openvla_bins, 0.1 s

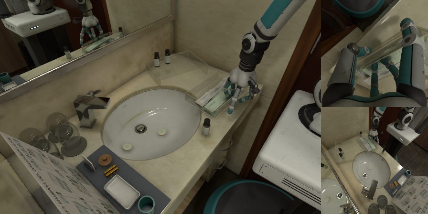R 323 -42 871, 0 71 71, -69 -51 51, 31, tips 0 -24 146, 90 -29 145, 13 19 145, -13 19 146, -90 -30 145. Base. Camera 1416, -4 -74 -68

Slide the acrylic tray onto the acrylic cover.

120 128 129 128 131 131 26 128 128 128 128 128 128 128 128 128 128 128 128 129 129 128 128 128 128
